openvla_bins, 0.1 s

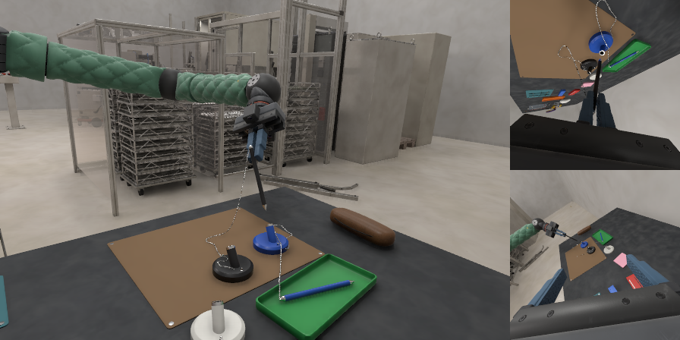R -359 -58 228, 79 31 53, 36 46 -81, 110. L 1 -31 688, -10 79 -60, 85 -25 -47, 8. Camera 333, 4 -96 -28

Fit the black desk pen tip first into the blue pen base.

128 128 128 128 128 128 255 130 132 129 124 127 130 0
